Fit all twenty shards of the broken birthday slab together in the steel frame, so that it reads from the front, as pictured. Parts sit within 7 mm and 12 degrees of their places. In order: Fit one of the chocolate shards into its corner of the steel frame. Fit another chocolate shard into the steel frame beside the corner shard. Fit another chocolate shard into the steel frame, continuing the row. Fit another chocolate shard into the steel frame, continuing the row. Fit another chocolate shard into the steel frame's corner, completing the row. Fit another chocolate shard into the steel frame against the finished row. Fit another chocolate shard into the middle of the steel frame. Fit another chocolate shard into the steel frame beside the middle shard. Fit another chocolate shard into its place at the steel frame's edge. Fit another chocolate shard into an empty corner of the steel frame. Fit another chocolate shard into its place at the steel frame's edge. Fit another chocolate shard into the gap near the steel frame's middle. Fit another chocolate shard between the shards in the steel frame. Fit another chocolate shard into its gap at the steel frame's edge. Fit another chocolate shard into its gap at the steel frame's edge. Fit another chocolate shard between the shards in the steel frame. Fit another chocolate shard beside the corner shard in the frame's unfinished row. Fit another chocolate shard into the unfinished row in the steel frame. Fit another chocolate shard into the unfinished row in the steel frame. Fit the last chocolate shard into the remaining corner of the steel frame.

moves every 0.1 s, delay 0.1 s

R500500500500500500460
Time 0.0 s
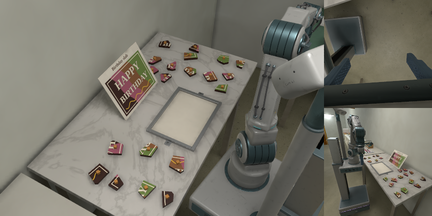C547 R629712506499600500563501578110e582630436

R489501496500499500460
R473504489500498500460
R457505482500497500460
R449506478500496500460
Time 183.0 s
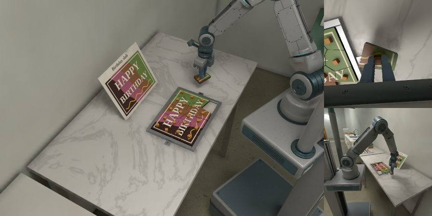C547 R551764543500600500556500583013e606637531

R513501436499483500500
R513504438499485499500
R511509444499488499500
R508514458500491500500
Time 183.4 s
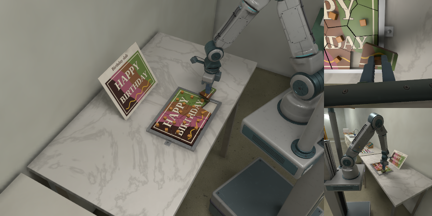C547 R556766518501600500537500593013e603633521

R505517476500494500500
R502514490
R501508498
hold
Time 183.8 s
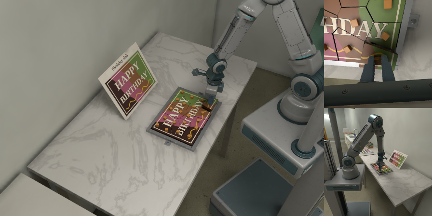C547 R557771512501600500532500595013e597634519

hold
hold
hold
hold
R500500500500498500500
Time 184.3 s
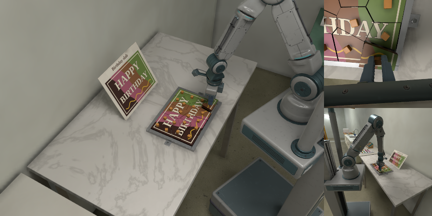C547 R557771512501600500532500595013e597634519

R500501499500497500500
R500503499500497500500
R500505500
R500507500
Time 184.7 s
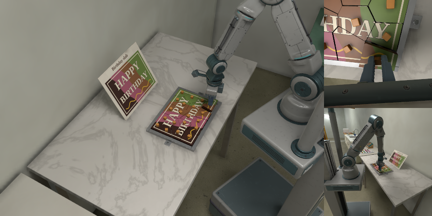C547 R557772512501600500528500596013e596635519

R500509500
R500509499
R500507500
hold
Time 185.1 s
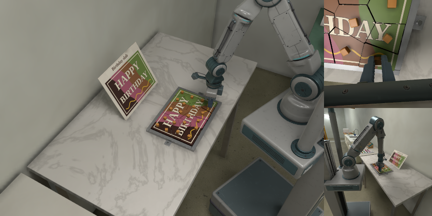C547 R557776512501600500529500596013e593637519

hold
hold
R500500500500500500507
hold
hold
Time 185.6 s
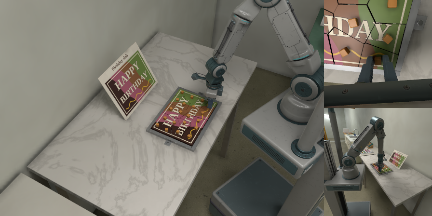C547 R557776512501600500529500596020e593637519

hold
R500495500
R500486500
R501472500
R501458500
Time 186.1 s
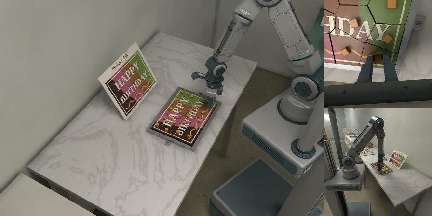C547 R557772512501600500529500596020e598634519

R502446500
R504437499e552471481
R511439497e553472472
R521449493
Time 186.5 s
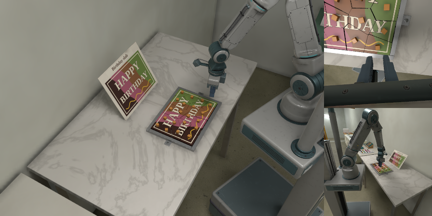C547 R558750511500600500529500596020e617623511

R526467491
R525485491
R519497495
R509500498
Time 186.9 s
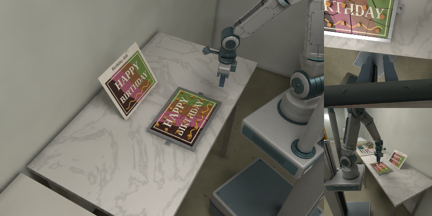C547 R567738508500600500529500596020e628617496

R502500499
hold
hold
hold
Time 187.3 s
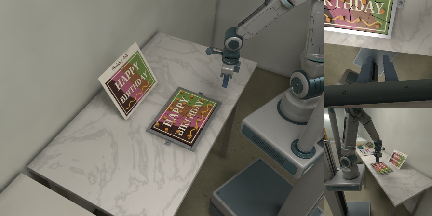C547 R569738508501600500529500596020e629617496

hold
hold
hold
hold
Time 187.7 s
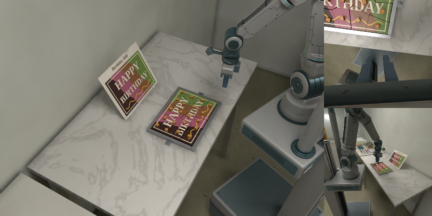C547 R569738508501600500529500596020e628617496

hold
hold
hold
hold
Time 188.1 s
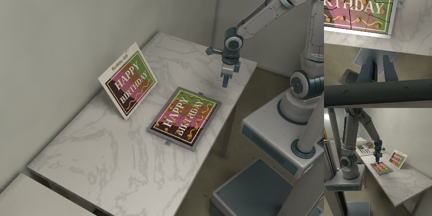C547 R569738508501600500529500596020e628617496

done
